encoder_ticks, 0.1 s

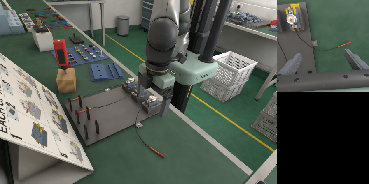R joints -22 33 20 99 -14 51 48, 465 319 142, 0 0 -100, -1 100 0, 106. Torso joints 465. Base. Camera 772 632 503, -50 -63 -60, -82 57 8
1795,2423,2274,3170,1888,2625,2592,106,465,0,0,2048

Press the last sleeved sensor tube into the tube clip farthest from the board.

1820,2432,2289,3176,1893,2631,2537,66,465,0,0,2048
